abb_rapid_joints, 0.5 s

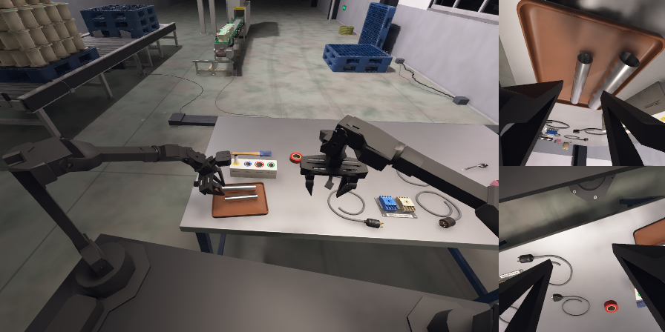R joints 59 13 69 -3 98 55, 288 -116 229, 5 -3 -100, -5 100 -3, 66. L joints 30 3 118 33 40 -69, 381 206 77, 15 -49 -86, 97 24 4, 42. Camera -125 15 664, 73 13 -67, 18 -98 0
T_ROB_R: MoveAbsJ [58.8,12.7,69.2,-3.3,98.0,55.1], vmax, fine, tool0;
T_ROB_R: g_MoveTo 66.0;
T_ROB_L: MoveAbsJ [29.5,3.2,117.9,33.0,40.2,-69.3], vmax, fine, tool0;
T_ROB_L: g_MoveTo 42.2;

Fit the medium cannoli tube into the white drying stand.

T_ROB_L: MoveAbsJ [27.9,3.9,122.0,43.4,36.0,-77.8], vmax, fine, tool0;
